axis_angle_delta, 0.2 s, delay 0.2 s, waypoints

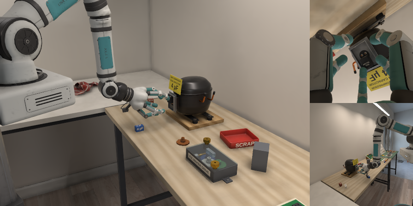R 628 21 91, 83 -31 -46, 43 -16 89, 69, tips 0 -38 147, 36 -12 147, 23 31 146, -26 44 150, -36 -12 147. Base. Camera -208 -804 550, 65 67 -36, 71 -71 -3

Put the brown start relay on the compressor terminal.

position: -0.4 -0.4 0.0; rotation: -0.86 -0.04 0.51 0.2; gripper: 6.3; thumb: 0.0 0.0 0.0; index: 0.0 0.0 0.0; middle: 0.0 0.0 0.0; ring: 0.3 -1.1 -0.3; little: 0.0 0.0 0.0
base: -0.1 0.0 0.0
